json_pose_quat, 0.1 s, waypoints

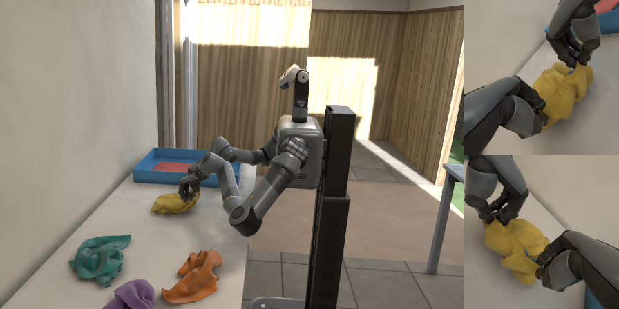R 495 -117 889, 5 1 -100, 97 24 5, 0, tips 17 47 120, 25 59 125, 6 49 122, -13 49 121. L 495 19 887, 4 -1 -100, -92 38 -5, 0, tips 17 -45 121, 25 -60 125, 6 -57 124, -13 -52 121. Base. Camera 187 1628 1605, 8 -95 -30, -100 -9 3
{"right": {"position": [0.495, -0.117, 0.889], "rotation": [0.018, 0.618, 0.786, 0.019], "gripper": 0.000, "thumb": [0.017, 0.047, 0.120], "index": [0.025, 0.059, 0.125], "middle": [0.006, 0.049, 0.122], "ring": [-0.013, 0.049, 0.121]}, "left": {"position": [0.495, 0.019, 0.887], "rotation": [0.014, -0.556, 0.831, -0.018], "gripper": 0.000, "thumb": [0.017, -0.045, 0.121], "index": [0.025, -0.060, 0.125], "middle": [0.006, -0.057, 0.124], "ring": [-0.013, -0.052, 0.121]}, "base": [0.000, 0.000, 0.000]}

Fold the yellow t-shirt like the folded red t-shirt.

{"right": {"position": [0.515, -0.126, 0.919], "rotation": [0.016, 0.618, 0.786, 0.018], "thumb": [0.021, 0.070, 0.108], "index": [0.023, 0.037, 0.116], "middle": [0.006, 0.046, 0.120], "ring": [-0.013, 0.050, 0.121]}, "left": {"position": [0.510, 0.021, 0.922], "rotation": [0.006, -0.573, 0.820, -0.006], "gripper": 0.001, "thumb": [0.021, -0.069, 0.108], "index": [0.023, -0.039, 0.116], "middle": [0.006, -0.048, 0.120]}}
